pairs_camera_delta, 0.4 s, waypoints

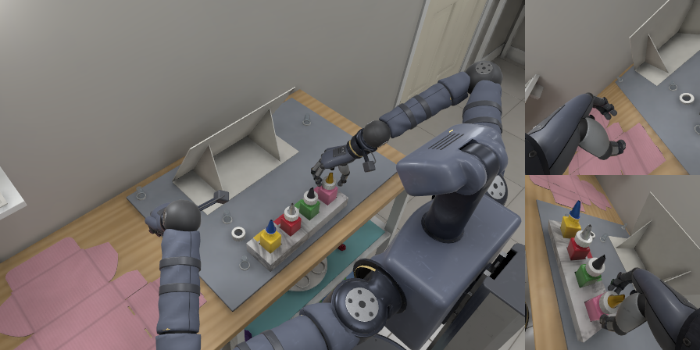R 206 21 1334, 1 67 74, -99 -9 9, 46, tips 15 16 124, 24 77 125, 6 77 125, -10 41 65, -22 39 59. L -205 144 1045, -1 67 74, 59 60 -53, 48, tips 15 -15 125, 24 -78 126, 6 -78 125, -10 -41 66, -21 -39 59. Base. Camera 1985, 1 -67 -74

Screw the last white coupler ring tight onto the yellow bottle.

R: position x=-2 y=-1 z=+0 rotation rx=-0.2 ry=-18.6 rz=-19.8 grip=-1 thumb thumb_x=-1 thumb_y=-1 thumb_z=+0 middle middle_x=+0 middle_y=+0 middle_z=+0 ring ring_x=+0 ring_y=+0 ring_z=+1 little little_x=+0 little_y=+0 little_z=+0 | L: position x=+0 y=+1 z=-1 grip=-1 thumb thumb_x=+0 thumb_y=+0 thumb_z=+0 index index_x=+0 index_y=+0 index_z=+0 middle middle_x=+0 middle_y=-1 middle_z=+0 ring ring_x=+0 ring_y=+0 ring_z=+0 little little_x=+0 little_y=+0 little_z=+0
